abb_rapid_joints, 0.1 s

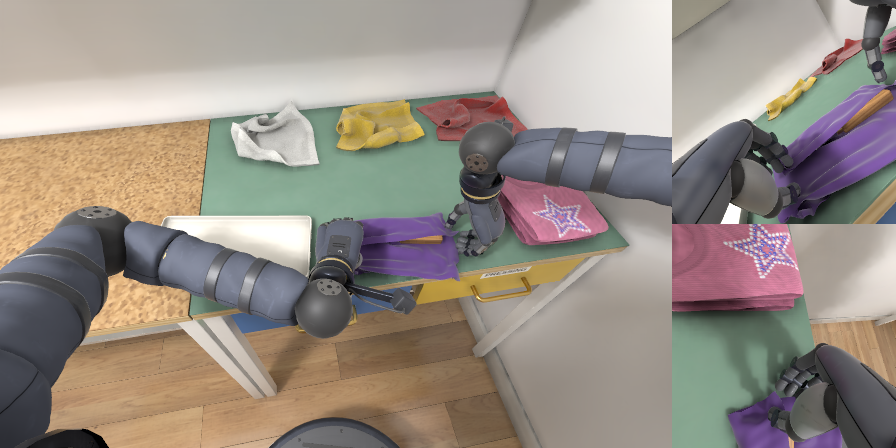R joints 91 38 -108 96 -96 85 -3, 536 -203 825, 25 34 -91, -39 -82 -41, 20, tips 15 29 124, 21 64 125, 4 65 126, -12 65 122, -27 66 109. L joints 62 24 -102 122 -7 -94 101, 473 4 827, 45 -7 -89, -89 3 -45, 20, tips 15 -29 124, 21 -64 125, 4 -64 125, -13 -65 122, -27 -66 109. Torso joints 639. Base. Head 5 52. Camera 125 7 1344, 61 5 -79, 9 -100 0
T_ROB_R: MoveAbsJ [91.0,38.4,-108.2,96.3,-96.4,84.7,-3.3], vmax, fine, tool0;
T_ROB_R: g_MoveTo 20.3;
T_ROB_R: Set_thumb [14.9,29.2,124.4];
T_ROB_R: Set_index [20.7,64.1,125.2];
T_ROB_R: Set_middle [4.1,64.9,125.6];
T_ROB_R: Set_ring [-12.2,64.8,121.6];
T_ROB_R: Set_little [-27.3,66.5,108.9];
T_ROB_L: MoveAbsJ [62.2,23.9,-101.9,121.8,-7.0,-94.2,100.8], vmax, fine, tool0;
T_ROB_L: g_MoveTo 20.2;
T_ROB_L: Set_thumb [15.5,-29.0,124.3];
T_ROB_L: Set_index [20.9,-64.4,125.0];
T_ROB_L: Set_middle [4.3,-64.1,125.2];
T_ROB_L: Set_ring [-12.7,-64.8,121.6];
T_ROB_L: Set_little [-27.4,-66.5,108.8];
Set_torso [639.1];
Set_base [0.0,0.0,0.0];
Set_head [4.9,51.9];

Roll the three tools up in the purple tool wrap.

T_ROB_R: MoveAbsJ [91.3,38.9,-108.1,96.0,-95.8,85.2,-4.4], vmax, fine, tool0;
T_ROB_R: g_MoveTo 20.2;
T_ROB_R: Set_thumb [15.2,28.5,124.0];
T_ROB_R: Set_index [20.6,63.9,125.2];
T_ROB_R: Set_middle [4.0,65.6,125.2];
T_ROB_R: Set_ring [-12.7,64.3,121.1];
T_ROB_R: Set_little [-27.3,66.4,108.8];
T_ROB_L: MoveAbsJ [62.6,24.7,-101.2,123.0,-5.5,-93.8,100.2], vmax, fine, tool0;
T_ROB_L: Set_thumb [15.4,-29.1,124.3];
T_ROB_L: Set_ring [-12.7,-64.4,121.5];
Set_base [-0.1,0.0,0.0];
